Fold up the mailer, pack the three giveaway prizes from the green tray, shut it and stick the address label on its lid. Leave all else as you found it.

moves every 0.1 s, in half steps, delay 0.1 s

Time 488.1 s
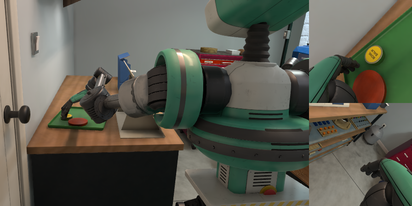C516 R617570525506600503449500586096t515488623i521605625m504606626r487607622l472603603e691526446 L422602536500600493600500507096t515514622i521392623m504392624r487391621l472394601e461559457

L500520500500498500500t500495502i500505502m500504501r500506501l500505503
L500508500m500504501
L500502500m500504500r500505500l500504502
Lt500498501i500504501r500504500l500504502
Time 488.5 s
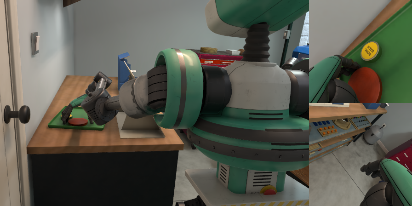C516 R617570525506600503449500586096t515488623i521605625m504606626r487607622l472603603e691526446 L421605536500600493600501507096t515510624i521397625m504395625r487398622l472400605e462559457

Lt500495501i500506501m500506501r500504500
Lm500507501r500505500
Lt500495500i500505500l500501501
Lm500506500r500504500l500502501
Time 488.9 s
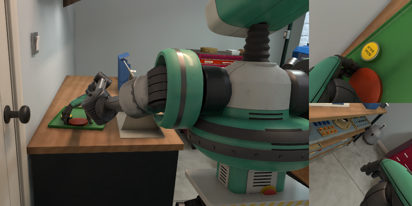C516 R617570525506600503449500586096t515488623i521605625m504606626r487607622l472603603e691526446 L421604536500600493600501507089t515505624i521402626m504400625r488404622l472403606e462559457

Li500504500m500505500r500505500l500503501
Li500505500m500506500l500505502
Lt500498499m500506500r500505500l500503501
Lt500495500i500506500m500506500r500505500l500505502
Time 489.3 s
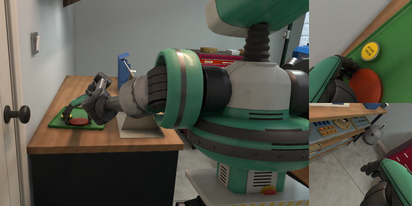C516 R617570525506600503449500586096t515488623i521605625m504606626r487607622l472603603e691526446 L421604536500600493600501507083t515503624i521405625m504405625r488408622l472407608e462559457

Lt500499500i500506500m500505500r500505500l500509501
Lt500498500i500502500m501501500r500502500l500506501
Lt500477501i500511501m501505500l500499500
Lt502456497i500521501m501510500
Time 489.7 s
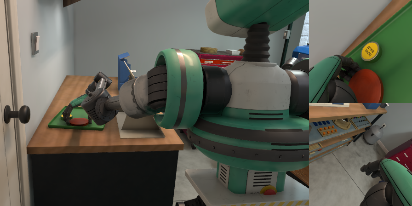C516 R617570525506600503449500586096t515488623i521605625m504606626r487607622l472603603e691526446 L421604536500600493600501507081t515502624i521406625m504407625r488413622l472413609e462559457

Lt503443489i500531499m500516499
Lm500518499
Li499533498m500519498r500508500
hold
L500496500
